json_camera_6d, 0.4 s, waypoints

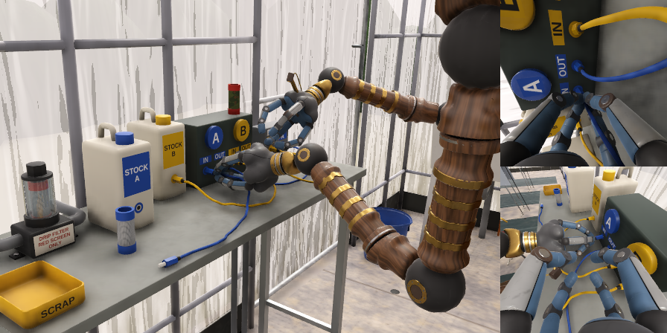R 63 -89 1403, -68 64 -35, -15 35 93, 43, tips 0 -32 178, 31 0 178, 0 31 179, -31 0 179. L -79 18 1352, -82 13 56, 53 54 65, 1, tips 0 10 180, 9 -2 178, -3 -11 180, -12 2 182. Base. Camera 462, 2 -96 -29
{"right": {"position": [0.063, -0.089, 1.403], "rotation": [-0.718, -0.683, 0.135, -0.155, 0.346, 0.926], "gripper": 0.043, "thumb": [0.000, -0.032, 0.178], "index": [0.031, 0.000, 0.178], "middle": [0.000, 0.031, 0.179], "ring": [-0.031, 0.000, 0.179]}, "left": {"position": [-0.079, 0.018, 1.352], "rotation": [0.220, -0.833, 0.509, 0.535, 0.539, 0.651], "gripper": 0.001, "thumb": [0.000, 0.010, 0.180], "index": [0.009, -0.002, 0.178], "middle": [-0.003, -0.011, 0.180], "ring": [-0.012, 0.002, 0.182]}, "base": [0.000, 0.000, 0.000]}

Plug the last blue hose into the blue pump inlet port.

{"right": {"position": [0.063, -0.089, 1.403], "rotation": [-0.718, -0.683, 0.134, -0.155, 0.345, 0.926], "gripper": 0.044, "thumb": [0.000, -0.032, 0.178], "index": [0.032, 0.001, 0.179], "middle": [0.000, 0.032, 0.179], "ring": [-0.031, 0.000, 0.179]}, "left": {"position": [-0.088, 0.016, 1.355], "rotation": [0.219, -0.832, 0.509, 0.536, 0.539, 0.650], "gripper": 0.000, "thumb": [0.000, -0.006, 0.170], "index": [-0.009, 0.000, 0.167], "middle": [0.000, 0.011, 0.167], "ring": [0.015, 0.000, 0.166]}, "base": [0.000, 0.000, 0.000]}
